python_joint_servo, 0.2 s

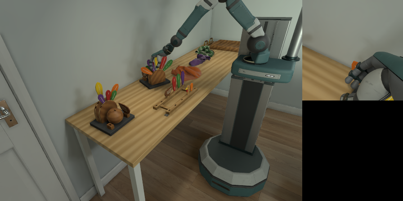R joints 70 33 108 -7 31, 297 -575 197, 36 -9 -93, -8 -99 7, 20, tips 14 29 125, 24 64 126, 6 64 126. Torso joints 703. Base. Camera 1253 150 653, -67 -54 -52, -60 80 -7
arm.servo_j([1.228, 0.581, 1.883, -0.119, 0.542])
arm.gripper.move(0.020)
arm.move_thumb(0.014, 0.029, 0.125)
arm.move_index(0.024, 0.064, 0.126)
arm.move_middle(0.006, 0.064, 0.126)
torso.move(0.703)
base.move(0.000, 0.000, 0.000)

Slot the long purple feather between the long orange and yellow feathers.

arm.servo_j([1.299, 0.490, 2.033, -0.141, 0.443])
arm.move_thumb(0.015, 0.029, 0.125)
base.move(0.000, 0.000, 0.001)
